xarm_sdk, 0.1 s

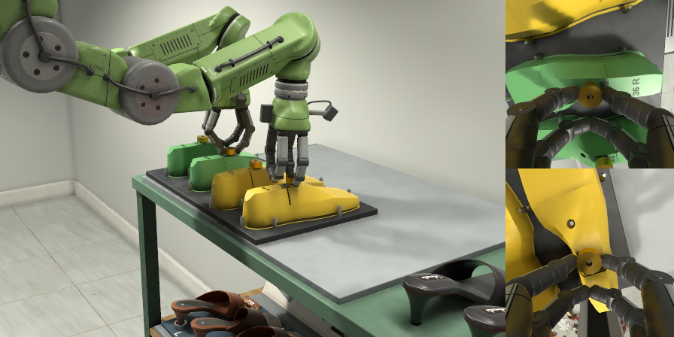R 550 -175 105, -7 2 -100, -33 -95 0, 21, tips 19 -19 147, 18 19 146, -18 6 142, -18 -6 142. L 575 72 105, 1 7 -100, -98 22 0, 20, tips 18 18 146, 18 -18 146, -18 -4 141, -18 6 141. Base. Camera -124 -1114 474, 52 80 -29, 84 -54 0
right.set_servo_cartesian([550.3, -175.5, 104.9, 180.0, 4.2, -19.0])
right.set_gripper_position(144)
right.move_thumb(18.6, -18.8, 146.5)
right.move_index(18.4, 18.6, 146.3)
right.move_middle(-18.4, 6.1, 142.3)
right.move_ring(-18.4, -6.5, 142.3)
left.set_servo_cartesian([575.0, 72.0, 105.1, 179.9, 4.2, -102.6])
left.set_gripper_position(132)
left.move_thumb(18.4, 18.0, 145.9)
left.move_index(18.4, -17.6, 146.0)
left.move_middle(-18.4, -4.3, 141.4)
left.move_ring(-18.4, 5.9, 141.3)
base.move(0.0, 0.0, 0.0)

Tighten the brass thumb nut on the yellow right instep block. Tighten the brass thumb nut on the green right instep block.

right.set_servo_cartesian([553.4, -170.0, 105.0, 180.0, 4.3, -40.5])
right.set_gripper_position(39)
right.move_thumb(18.6, -1.9, 139.5)
right.move_index(18.4, -3.4, 137.3)
right.move_middle(-18.4, -2.9, 138.3)
right.move_ring(-18.4, 2.5, 138.4)
left.set_servo_cartesian([581.4, 70.4, 105.3, 179.9, 4.2, -123.6])
left.set_gripper_position(34)
left.move_thumb(18.1, -7.1, 134.1)
left.move_index(18.4, 17.2, 127.9)
left.move_middle(-18.4, 15.4, 130.0)
left.move_ring(-18.4, -13.9, 130.1)
base.move(0.1, 0.0, 0.0)
